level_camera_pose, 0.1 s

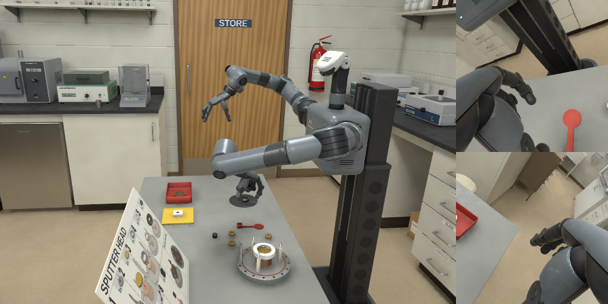R -47 391 1618, -1 100 1, -99 0 -10, 96, tips 17 -13 122, 29 106 123, 6 107 125, -18 107 121. L 83 565 1130, -2 100 0, -76 -1 -65, 36, tips 17 -11 117, 27 -82 119, 6 -44 74, -13 -40 66. Base. Camera 681, 1 33 95, 100 -2 0
R488598654499600501401500490096t500500500i500500500m500500500r500500500 L521641533498600500424499435036t500500500i500500500m500500500r500500500 B500500500

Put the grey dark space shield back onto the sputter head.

L518644548499600501423499437031t500499499i500501499m500500499
